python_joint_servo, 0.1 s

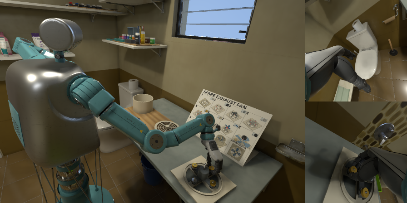R joints 35 43 1 66 0 -109 100, 404 -640 48, 0 -1 -100, -59 -80 0, 21, tips 14 28 124, 24 64 125, 7 65 124. L joints 28 112 -45 136 45 -48 86, 366 446 156, 0 0 -100, -91 -42 0, 96, tips 15 12 123, 21 -106 124, 4 -106 125. Torso joints 317. Base. Camera -194 -767 627, 69 59 -42, 66 -75 4
right.servo_j([0.614, 0.757, 0.010, 1.145, 0.003, -1.908, 1.739])
right.gripper.move(0.021)
right.move_thumb(0.014, 0.028, 0.124)
right.move_index(0.024, 0.064, 0.125)
right.move_middle(0.007, 0.065, 0.124)
left.servo_j([0.487, 1.949, -0.781, 2.375, 0.790, -0.846, 1.496])
left.gripper.move(0.096)
left.move_thumb(0.015, 0.012, 0.123)
left.move_index(0.021, -0.106, 0.124)
left.move_middle(0.004, -0.106, 0.125)
torso.move(0.317)
base.move(0.000, 0.000, 0.000)

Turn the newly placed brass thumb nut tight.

right.servo_j([0.394, 0.832, 0.060, 1.384, 0.123, -1.756, 1.507])
right.gripper.move(0.023)
right.move_index(0.024, 0.065, 0.125)
right.move_middle(0.007, 0.067, 0.124)
left.servo_j([0.487, 1.948, -0.779, 2.374, 0.792, -0.847, 1.495])
